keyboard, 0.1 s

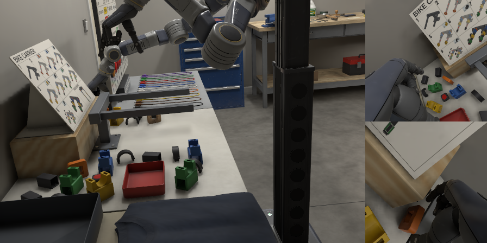R -412 476 1648, 9 99 13, -97 12 -22, 46, tips 15 5 124, 15 88 125, 6 43 75, -10 40 67, -21 39 60. L -199 172 1129, 0 100 0, 100 0 5, 72, tips 15 12 123, 15 -106 124, 6 -44 75, -10 -40 66, -21 -39 60. Base. Camera 560, -3 34 94, 100 8 0

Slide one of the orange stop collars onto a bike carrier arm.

R> d1 f6 w1 L> x1
